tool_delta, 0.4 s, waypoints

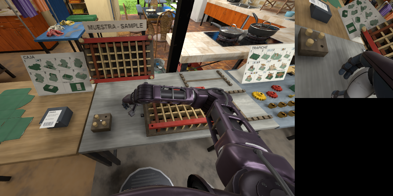R -92 455 307, 0 100 1, -80 -1 61, 31, tips 13 17 105, 20 61 105, 5 62 106, -8 34 55, -18 32 50. Base. Camera 601, 0 76 64, 100 0 0

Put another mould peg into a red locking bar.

R614593508501500499501t500499500i500500500m500500500r500500500l500500500
